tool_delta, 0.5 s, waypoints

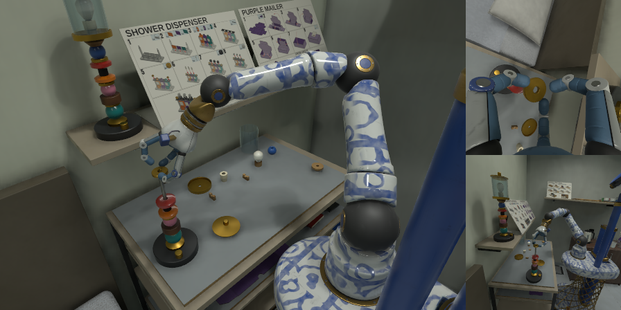R -216 420 607, -67 73 -14, -50 -30 81, 37, tips 0 -32 133, 16 10 129, -24 15 132. Base. Camera 734, -3 54 84, 100 5 0

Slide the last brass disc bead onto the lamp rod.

R484492521500501500485t500506497i500500500m506492496 B500500500
